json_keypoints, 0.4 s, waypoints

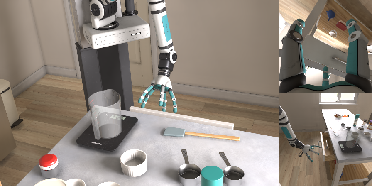R 548 74 50, 50 -51 -70, 85 45 29, 158, tips 0 -90 146, 86 -28 147, 53 73 146, -52 73 147, -86 -28 147. Camera 1966 -475 1004, -82 27 -50, 36 93 -8
{"arm": {"points": [487.8, 134.9, 134.2, 472.9, 34.2, 24.7, 623.8, 113.8, 76.0], "thumb": [0.0, -90.2, 146.5], "index": [86.1, -27.7, 146.8], "middle": [52.9, 73.3, 146.3], "ring": [-52.5, 73.1, 146.9], "little": [-85.6, -27.8, 146.6]}}

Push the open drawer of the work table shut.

{"arm": {"points": [496.3, 126.5, 80.6, 484.1, 18.0, -21.4, 631.4, 109.7, 19.0], "thumb": [0.0, -90.8, 146.8], "index": [86.0, -27.8, 146.9], "middle": [52.8, 73.3, 146.4], "ring": [-52.5, 73.0, 146.9], "little": [-85.3, -28.1, 147.1]}}
